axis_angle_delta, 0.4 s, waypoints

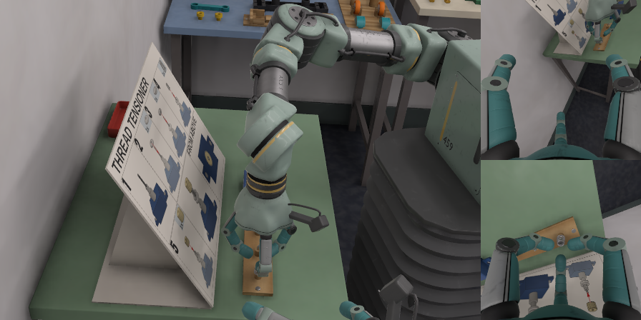R 487 112 46, -1 0 -100, 91 42 0, 24, tips 0 -20 132, 17 10 133, -17 10 132. L 514 415 207, 45 -77 -44, -85 -52 4, 142, tips 0 82 147, 71 -41 147, -71 -41 147. Base. Camera 679 816 742, -17 -81 -56, -98 17 5

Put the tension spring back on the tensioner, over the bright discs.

right position: -0.1 0.0 -2.0; rotation: 0.01 -0.16 -0.99 0.4; gripper: 2.5; thumb: 0.0 0.0 0.0; index: 0.1 0.0 0.0; middle: 0.0 0.0 0.0
left position: 0.0 0.0 0.0; rotation: 0.65 -0.76 0.00 0.1
base: 0.0 0.0 0.0
